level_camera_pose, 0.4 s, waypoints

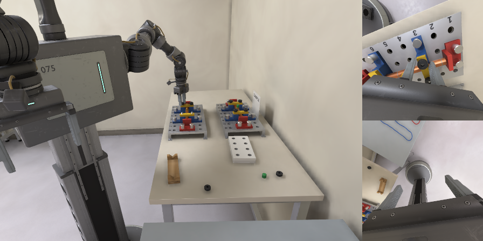R -283 221 352, 0 100 0, -71 0 -70, 110. L -22 500 1311, 0 100 0, 55 0 84, 34. Camera 611, -3 43 90, 100 6 0
R429555338500600500429500430110 L495625578500600500555500584034

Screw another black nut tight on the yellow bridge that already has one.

L495625578500600500461500592034
